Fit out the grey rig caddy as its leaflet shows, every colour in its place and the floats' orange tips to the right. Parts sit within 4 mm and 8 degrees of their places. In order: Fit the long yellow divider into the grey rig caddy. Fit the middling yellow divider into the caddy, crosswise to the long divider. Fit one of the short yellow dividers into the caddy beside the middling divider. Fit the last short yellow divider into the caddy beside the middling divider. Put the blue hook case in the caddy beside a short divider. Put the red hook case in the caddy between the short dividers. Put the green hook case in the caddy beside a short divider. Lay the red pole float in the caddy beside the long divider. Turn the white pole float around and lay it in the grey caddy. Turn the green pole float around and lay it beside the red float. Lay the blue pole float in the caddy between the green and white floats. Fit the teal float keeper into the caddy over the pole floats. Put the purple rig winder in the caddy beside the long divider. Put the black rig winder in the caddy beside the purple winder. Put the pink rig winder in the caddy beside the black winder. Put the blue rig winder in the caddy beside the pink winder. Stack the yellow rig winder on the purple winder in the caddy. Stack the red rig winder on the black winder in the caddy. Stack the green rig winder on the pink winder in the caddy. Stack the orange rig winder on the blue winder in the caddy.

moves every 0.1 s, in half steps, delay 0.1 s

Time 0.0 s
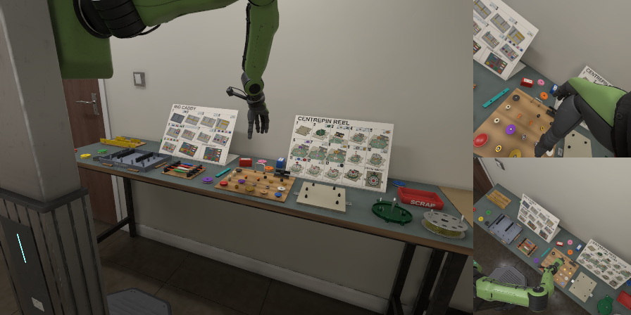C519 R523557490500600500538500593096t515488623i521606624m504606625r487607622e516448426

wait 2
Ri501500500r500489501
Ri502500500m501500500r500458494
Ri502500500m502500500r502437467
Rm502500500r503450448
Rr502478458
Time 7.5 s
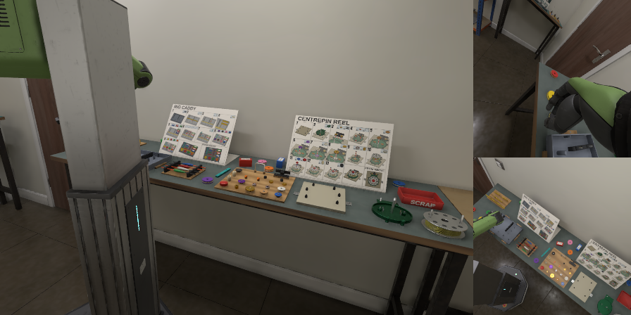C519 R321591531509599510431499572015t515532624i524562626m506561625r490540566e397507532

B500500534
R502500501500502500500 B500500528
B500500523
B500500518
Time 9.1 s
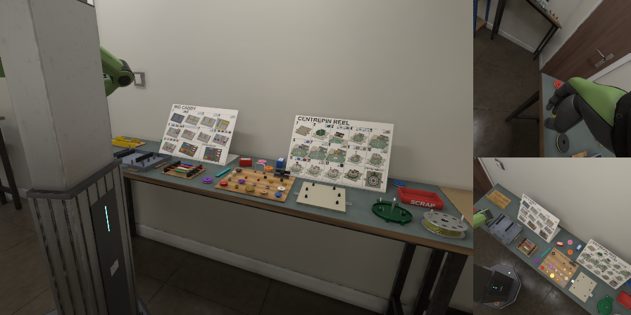C519 R303591534510599509436499577015t515532624i524562626m506561625r490540566e378507531

B566496430
R499502502 B570495428
B573495424
B575494422
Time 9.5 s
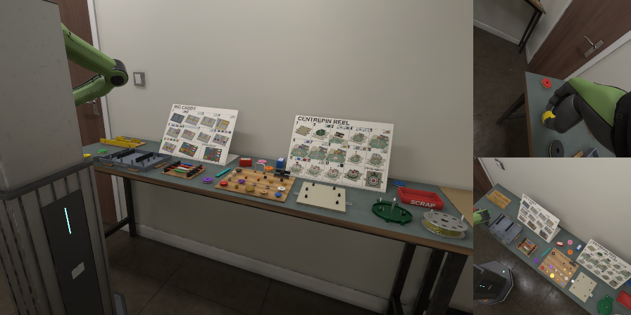C519 R301591547511599507453499588015t515532624i524562626m506561625r490540566e373507529

B576494422
B577494421
B576494422
B575494423
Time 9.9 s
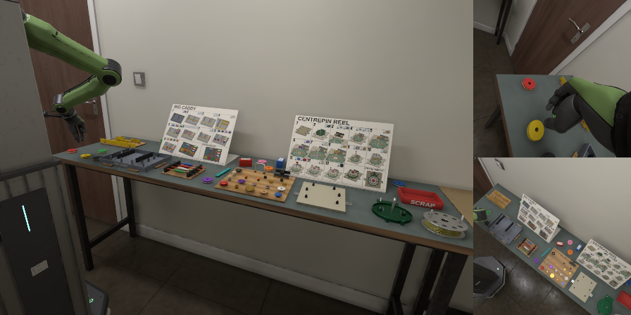C519 R301591563513599504474499597015t515532624i524562626m506561625r490540566e367507529

B572494425
B570495429
B566495433
B562496437
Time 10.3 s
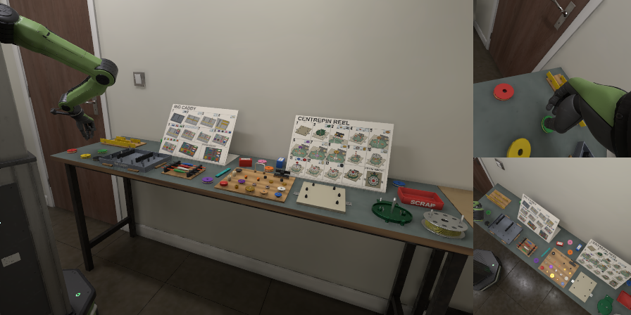C519 R304591578513599501495499600015t515532624i524562626m506561625r490540566e362507530

B556496441
B551497448
B545497455
R500498500 B538498462
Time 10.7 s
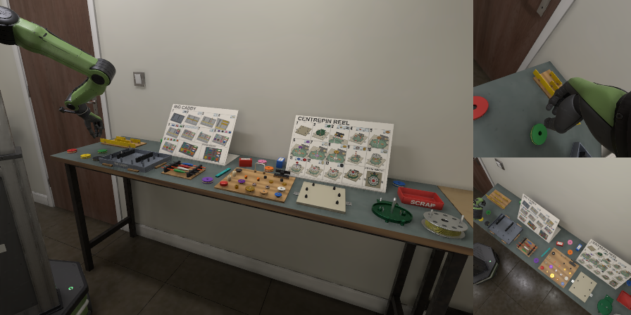C519 R309591588513599499512499599015t515532624i524562626m506561625r490540566e358507531

B531498470
B523499478
B516499486
R499500498
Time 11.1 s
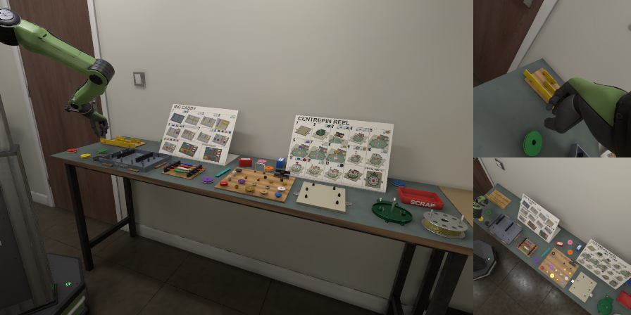C519 R312591594513599498521499598015t515532624i524562626m506561625r490540566e355507533

hold
hold
hold
hold
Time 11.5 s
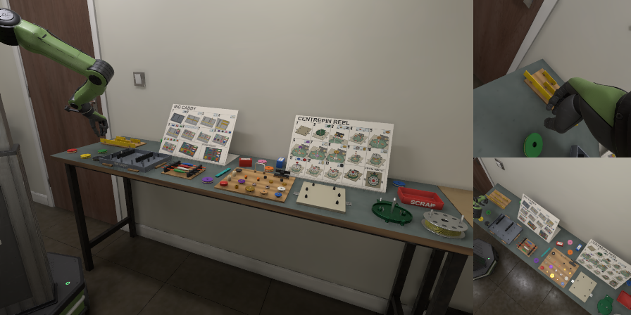C519 R311591594513599498521499598015t515532624i524562626m506561625r490540566e354508533

R499500502
hold
hold
R504502514502502501500
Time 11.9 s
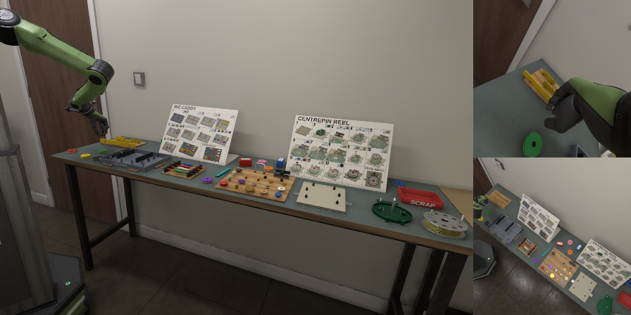C519 R312591594513599498521499598015t515532624i524562626m506561625r490540566e355507533

R507504533506502502500
R513508556510506503500
R517510571511508505500
R523514579512510508500
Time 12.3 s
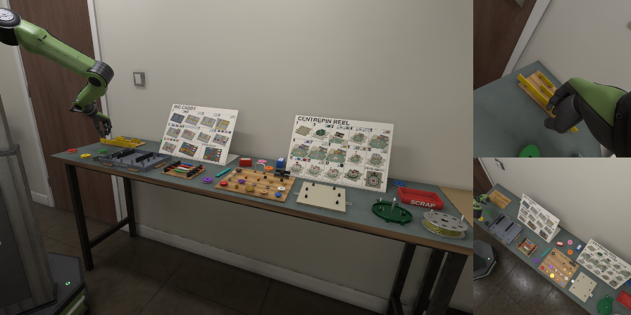C519 R314592602512599502524495597015t515532624i524562626m506561625r490540566e354509534

R523516579512512508500
R517520563510514509500
R508524544507514510500
R504516522504508507500
